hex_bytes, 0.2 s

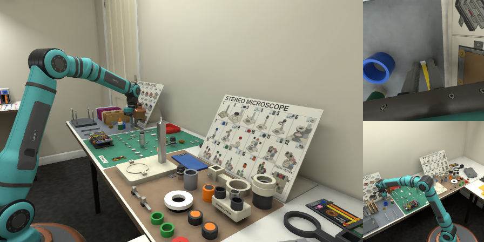R -307 390 1433, 0 100 0, 79 0 62, 17. Base. Camera 1182, 0 24 97, 100 0 0

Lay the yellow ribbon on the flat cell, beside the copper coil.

8028038087F5804801DBC800800800
